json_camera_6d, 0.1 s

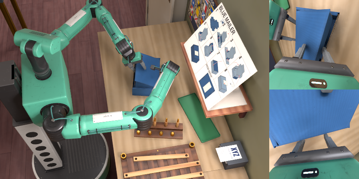R 165 -71 1817, -17 21 96, 6 -97 22, 70. L 28 -126 1784, 43 53 73, -90 21 38, 60. Base. Camera 2373, -1 -57 -82
{"right": {"position": [0.165, -0.071, 1.817], "rotation": [-0.983, -0.098, -0.157, 0.061, -0.973, 0.221], "gripper": 0.070}, "left": {"position": [0.028, -0.126, 1.784], "rotation": [-0.050, 0.821, -0.568, -0.903, 0.207, 0.378], "gripper": 0.060}, "base": [0.000, 0.000, 0.000]}

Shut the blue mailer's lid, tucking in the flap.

{"right": {"position": [0.163, -0.071, 1.818], "rotation": [-0.982, -0.102, -0.162, 0.064, -0.973, 0.223], "gripper": 0.070}, "left": {"position": [0.027, -0.120, 1.794], "rotation": [-0.049, 0.821, -0.568, -0.900, 0.210, 0.382], "gripper": 0.059}, "base": [0.000, 0.000, 0.000]}
